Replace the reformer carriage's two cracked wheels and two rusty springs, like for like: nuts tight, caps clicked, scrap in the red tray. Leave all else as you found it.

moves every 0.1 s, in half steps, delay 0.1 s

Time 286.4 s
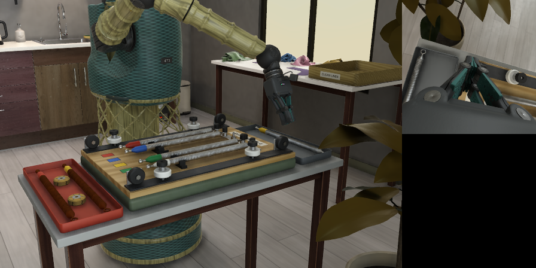C517 R576597614527586457415500447000e452492635

R601498532490500495500e586526545
R601500534491500493500
R599500534491498493500
R595504531492498495500e576536550
R580528526492500495500e564548542
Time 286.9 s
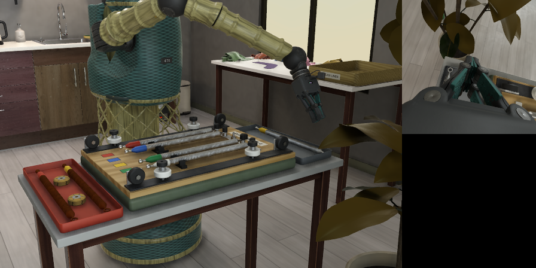C517 R604598623530581450415499447000e476499649

R559554518494500495500e555556533
R529576507e538556520
R508584501498500498500e523554508
R498572498e512544501
R496550496e508530501
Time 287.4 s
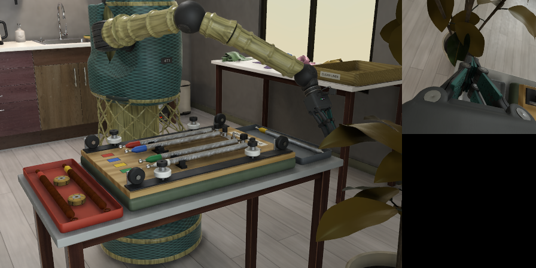C517 R615615627532579448415500447000e489514657

R498524500e504514500
hold
hold
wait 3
R500500498
R498500498
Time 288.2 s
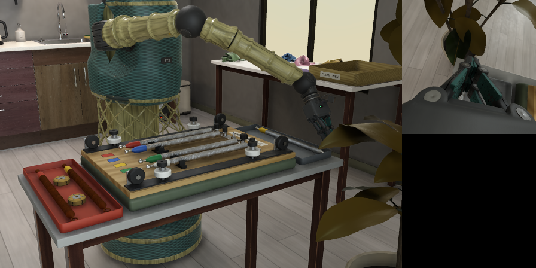C517 R615620626532579448415500447000e490518657

hold
hold
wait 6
R500502500
R498506502
R496510502
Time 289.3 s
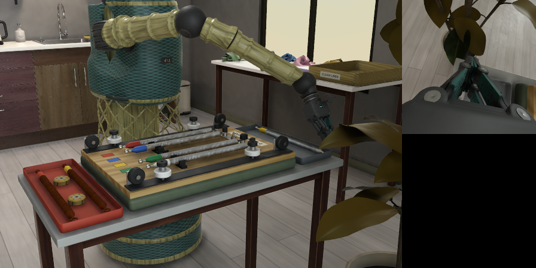C517 R615620626532579448415500447000e490518656

R496510502
R498508502
R498508502
R498508502
R500510502
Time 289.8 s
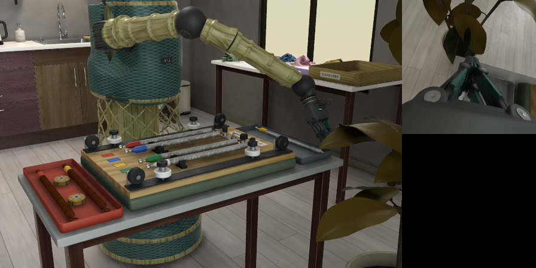C517 R614623627532579448415500447000e490519656

R500510502
R500508500
R500508500
R500508500
R500510502
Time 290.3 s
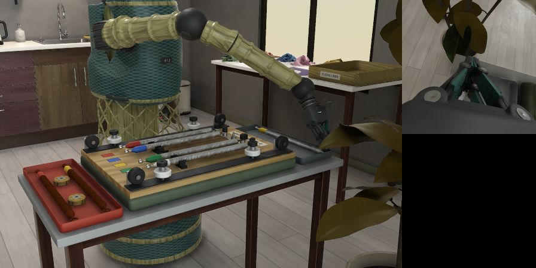C517 R614626627532579448415500447000e491521657

R500510502
R500510500
R500510500
R500500500
hold
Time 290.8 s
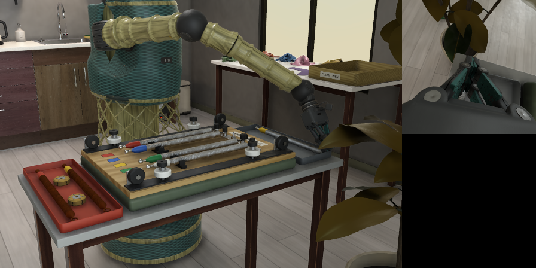C517 R614627627532579448415500447000e491522657

hold
hold
hold
hold
R496504498
R491506493
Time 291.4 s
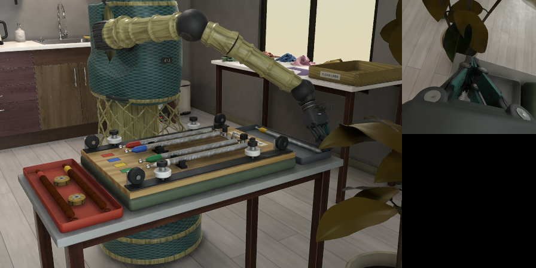C517 R614627627532579448415500447000e491521657

R483506488
R479506488500500500500
R477506486
R477504486
R479502486
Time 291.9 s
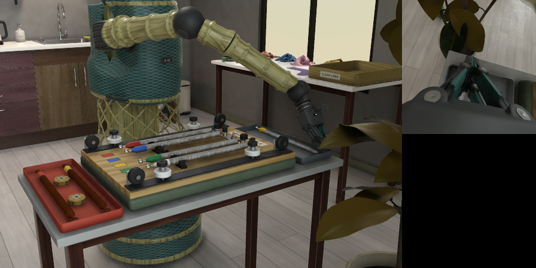C517 R609627624533579448415500447000e488519655

R483496488500500500538
R490478495e485486488
R496462502502500502500
R495470510509502507500
R490488519517504510500
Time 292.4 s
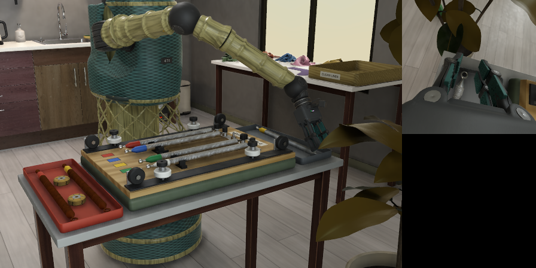C517 R606622623532580449415500447045e484515652

R487502527523504512500
R485504531527504515500
R485504535530504517500
R485504535530506517500e491532487
R485504535530506517500
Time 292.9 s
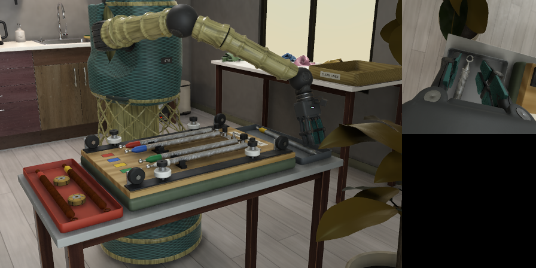C517 R602622631519593469413501451044e483517649

R485504535532504517500
R485502535530504517500
R485502533527504515500
R490502525521502512500
R492502515513502509500
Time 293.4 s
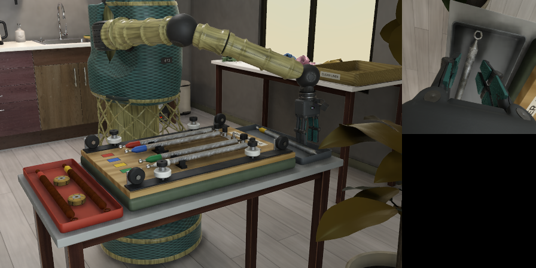C517 R598623640503600495411501455044e482525648

R497500508508502505500
hold
hold
hold
hold
R498518502500500500491e498514498
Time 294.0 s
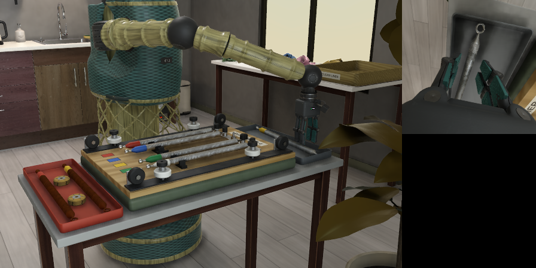C517 R597623641500600500410500456044e483527648

R496536502e502526498
R496544502e504526500
R500536500e504522502
R500520502
R500508502
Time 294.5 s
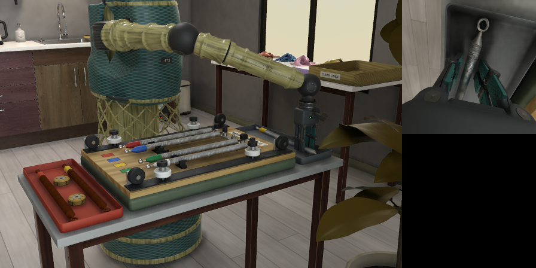C517 R597632642500600500410500455035e484533649

hold
R500500500500502502465
hold
R500500500500500500500
hold
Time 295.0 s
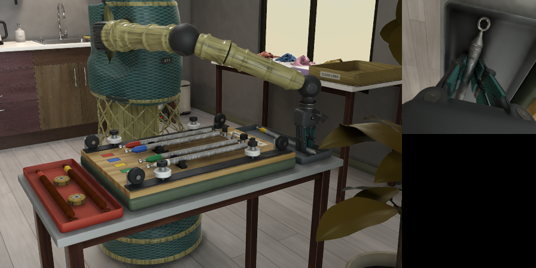C517 R597633642500600500410500456022e484533649

hold
hold
R500480500
R500456500
R500426500e489462493
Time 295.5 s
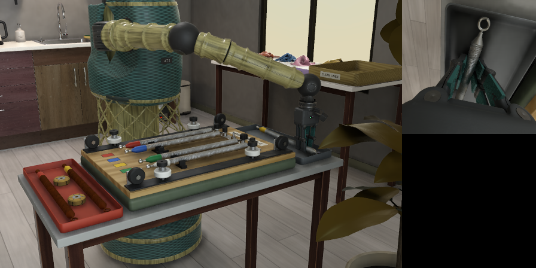C517 R597630641500600499410500456021e484532649

R500406502e485452492
R500398502e488444497
R498396500e488442499
R486402497502492502500e477446492
R471416493502484502500e468452483
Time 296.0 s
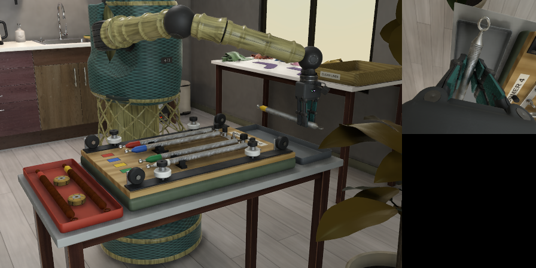C517 R596604642500600499411500455021e480518647

R453448489502474500500e453464469
R441480486502468500500e445476463
R435496484502466502500e442490460
R435498484502464502500
R435500486504464502500
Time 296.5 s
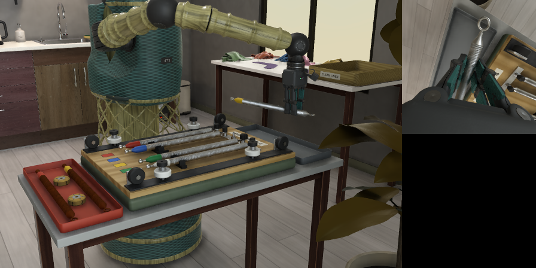C517 R582595638501600499427500432021e467508639

R435498486504464502500
R435498486502464502500e441496468
R435498486502464502500e439502468
R435498486502464504500e440502472
R433498485502464504500
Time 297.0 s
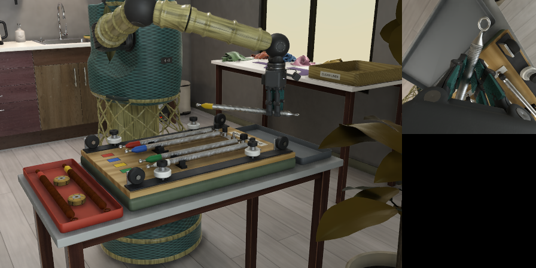C517 R564595634501600499456500410021e449506629

R435498486502466502500
R435498486502466502500e440500478
R435498486502464504500e440502480
R435500486502464504500e443502482
R437498486502466502500e441500484
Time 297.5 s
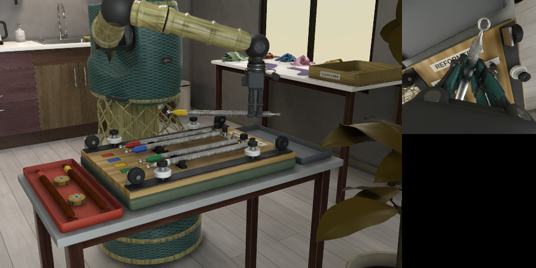C517 R546595629501600499490500401021e431506623

R435498486500466502500e439506484
R435498486500466502500
R435498484502464504500
R435498486502464504500
R437498486500466502500e440506492
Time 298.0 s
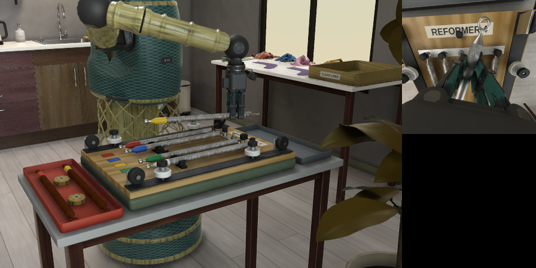C517 R528595625501600500525500403021e413507618

R437502486500466502500e438512492
R441512486500468502500
R455540490500476502500
R472564495500484504500e487532493
R486564499
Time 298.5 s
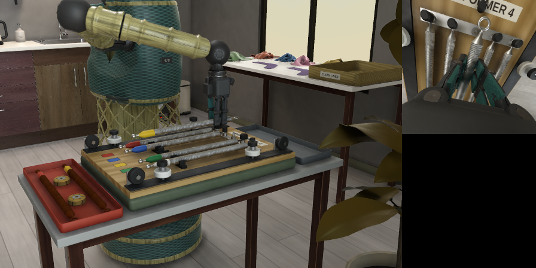C517 R513602622501600500552500414021e397510616

R496546500
R500520502498500502500
R500504502
hold
hold
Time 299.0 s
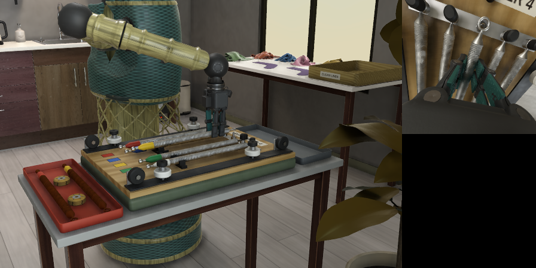C517 R512611621500600500553500415021e398515615

hold
hold
R502496502498500502500
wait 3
R500498500
R498500500
R498502500
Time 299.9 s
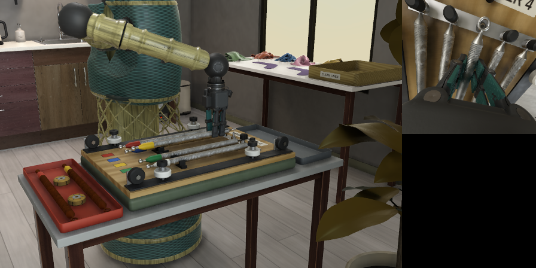C517 R512610621500600500553500415021e398515616

R500506500
R500508500
R500508500
R500506500
R500506502
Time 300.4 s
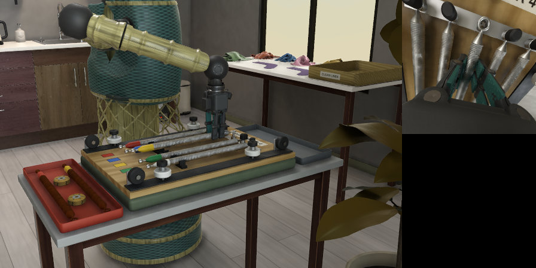C517 R512612621500600500553500415021e398516615

R500508502
R500508500
R500508500
R500508502
R500506502
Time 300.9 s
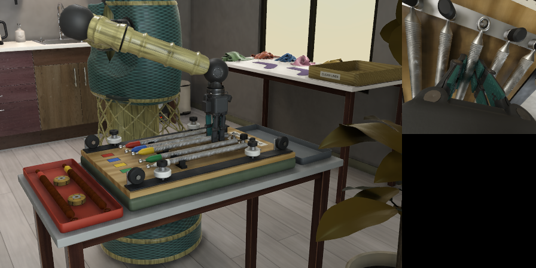C517 R512615621500600500553500415021e399516615

R500506502e502512498
R500506502e500512498
Re502502500
R500498500
hold
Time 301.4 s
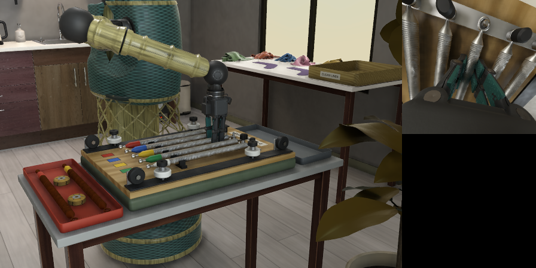C517 R511617621500600500553500415021e399518615

hold
hold
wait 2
R502500500500500500513
hold
hold
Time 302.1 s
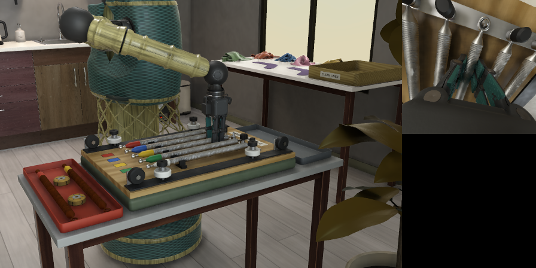C517 R512617621500600500553500415025e399518615

hold
R500498502
R500484502
R500466500
R504452502
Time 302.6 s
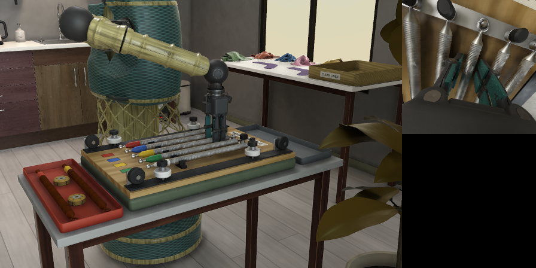C517 R512615621500600500553500415034e399517615

R513450509e504482502
R530464519e526488503
R549486531e552496503
R570498543e572500505
R585500555e593496511
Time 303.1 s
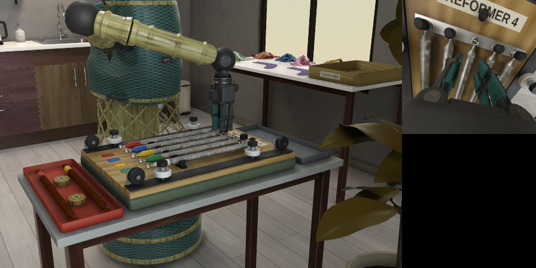C517 R520606626500600500553500415034e403513616

R589498557e597496516
R585498555500498500500e589502517
R568500543e571504515
R547504529500500500500e547506511
R525502516
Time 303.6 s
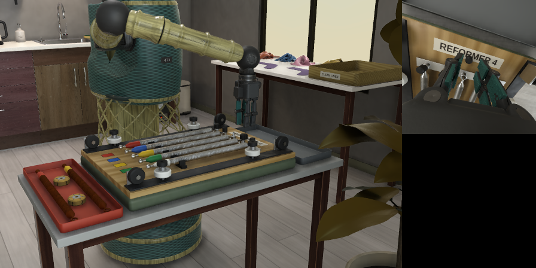C517 R541606640499600500554501416034e427513620

R509500507
hold
hold
hold
R500514500
R500530500500500498500
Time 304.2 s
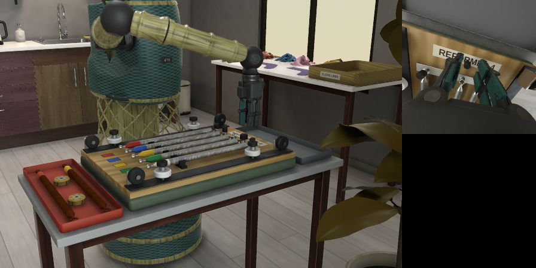C517 R544606641499600500554500416034e431513621

R500542500
R498542500e502526496
R498538500
R500532500
R500516500
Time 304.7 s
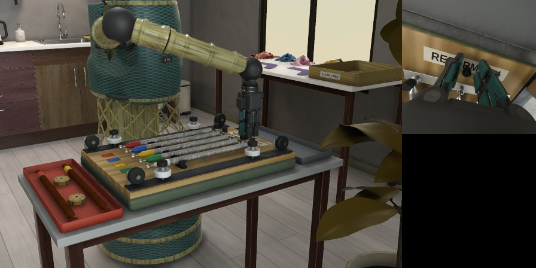C517 R543617641500600500554500416034e432519620

R500504502
hold
R500500502500500500466
hold
hold
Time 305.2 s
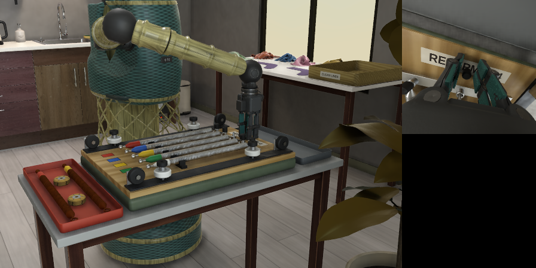C517 R543619641500600500554500416025e432520620

hold
hold
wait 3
R500482500
R498464498
R491450493e480478498
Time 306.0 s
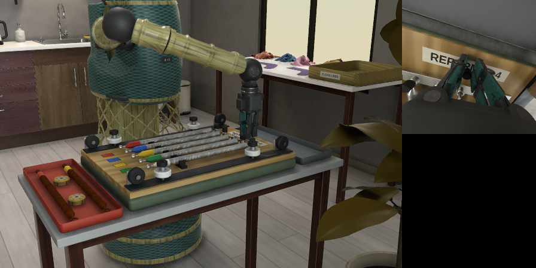C517 R543616641500600500554500416019e432519620

R479448488e468478495
R462466476e455482492
R453484469e447492489
R458500476
R473508483
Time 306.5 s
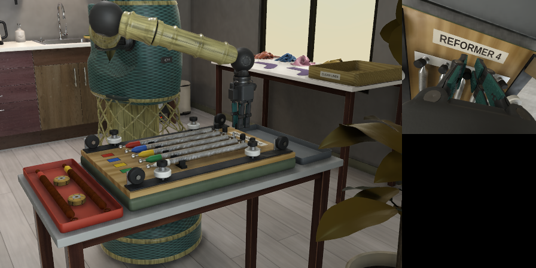C517 R534607635501600500553500416019e422514618

R489506493
hold
hold
R500500502
hold
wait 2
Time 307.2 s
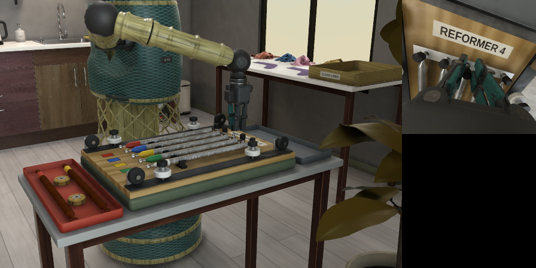C517 R532608634500600500554500416019e418514618

hold
R500502502
R500504502
R500508502
R500508502
R500508500
R500508500
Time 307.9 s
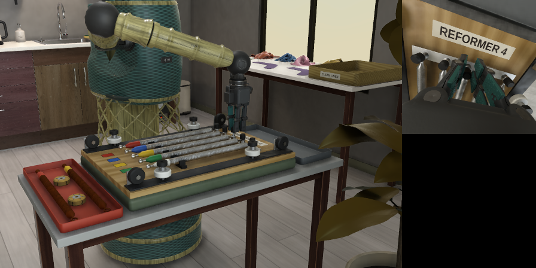C517 R532610634500600500554500416019e419514618

R500510500
R500510502
R502508502
R502506500
hold
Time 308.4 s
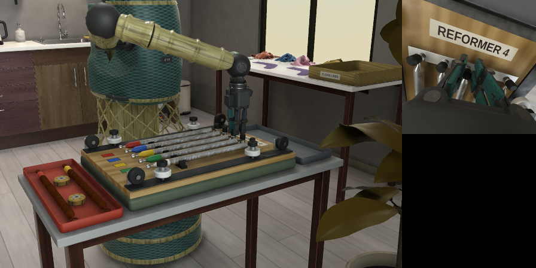C517 R532613634500600500554500416019e419515618

hold
hold
R500508500e498512498
R500516500
R500522500
R502526500
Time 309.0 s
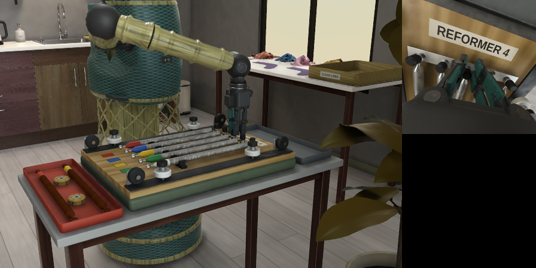C517 R532613634500600500554500416019e420516618

R502530500
R502534500
R500538500
R500540500
hold
R502540500502500498500
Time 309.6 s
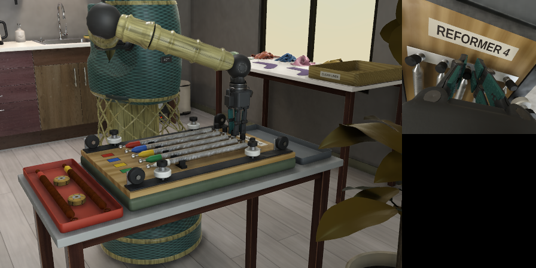C517 R532613634499600499553500415019e420516618

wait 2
R500526500
R500514500e494510497
R500506500e492508497
R502498500e492506497
Re498498500
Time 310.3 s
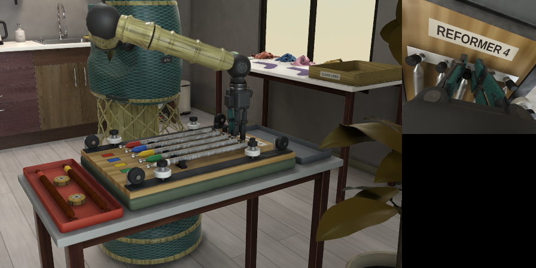C517 R532613634500600500553500415019e420516618

hold
hold
hold
R502498500502500500514
hold
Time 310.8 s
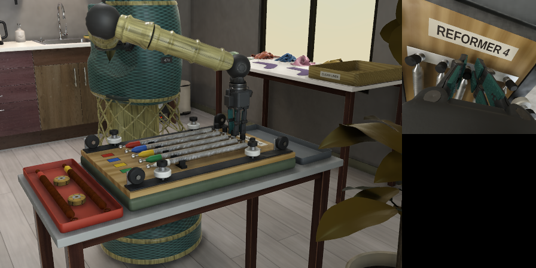C517 R532613634500600500553500415019e419516618

R500498500500500500500
hold
R500490502
R502474502
R502454500500500500537e490482501
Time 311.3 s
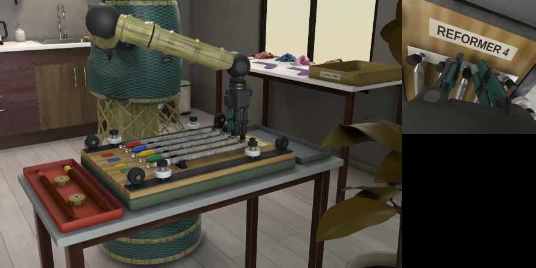C517 R532612634500600500553500415033e419515618

R500434500e488474503
R498420500e485464505
R500410502e487458507
R502410502e489460507
R502416500e493460509
